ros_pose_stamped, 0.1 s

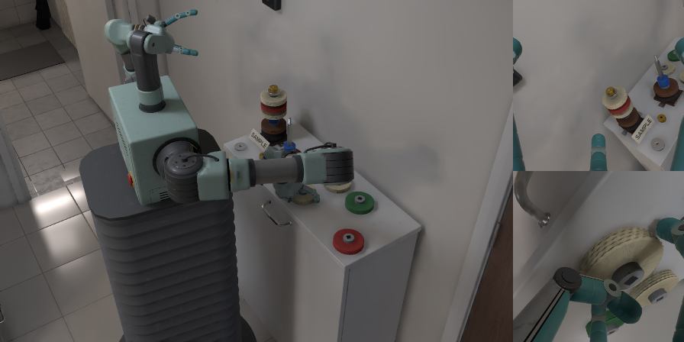R 431 -20 8, 39 17 -90, 83 35 43, 90, tips 0 27 99, 57 33 147, -57 33 147. L 239 381 421, 88 -47 -7, -47 -88 1, 142, tips 0 82 147, 71 -41 147, -71 -41 147. Base. Camera -183 -1300 1307, 27 72 -64, 93 -37 -2
right_pose: {position: {x: 0.4306, y: -0.0204, z: 0.0077}, orientation: {x: 0.538, y: 0.813, z: 0.185, w: 0.120}}
right_gripper: {position: 0.0898}
right_thumb: {thumb_x: 0.0000, thumb_y: 0.0274, thumb_z: 0.0990}
right_index: {index_x: 0.0567, index_y: 0.0331, index_z: 0.1469}
right_middle: {middle_x: -0.0568, middle_y: 0.0330, middle_z: 0.1470}
left_pose: {position: {x: 0.2394, y: 0.3814, z: 0.4215}, orientation: {x: 0.711, y: -0.174, z: 0.661, w: 0.166}}
left_gripper: {position: 0.1421}
left_thumb: {thumb_x: 0.0000, thumb_y: 0.0820, thumb_z: 0.1466}
left_index: {index_x: 0.0711, index_y: -0.0410, index_z: 0.1465}
left_middle: {middle_x: -0.0711, middle_y: -0.0410, middle_z: 0.1465}
base: {forward: 0.0000, left: 0.0000, turn_left: 0.000}

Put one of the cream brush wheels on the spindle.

right_pose: {position: {x: 0.4301, y: -0.0211, z: 0.0085}, orientation: {x: 0.538, y: 0.813, z: 0.185, w: 0.120}}
right_gripper: {position: 0.0653}
right_thumb: {thumb_x: 0.0000, thumb_y: 0.0284, thumb_z: 0.1010}
right_index: {index_x: 0.0470, index_y: 0.0269, index_z: 0.1469}
right_middle: {middle_x: -0.0468, middle_y: 0.0270, middle_z: 0.1470}
left_pose: {position: {x: 0.2393, y: 0.3813, z: 0.4215}, orientation: {x: 0.710, y: -0.174, z: 0.661, w: 0.166}}
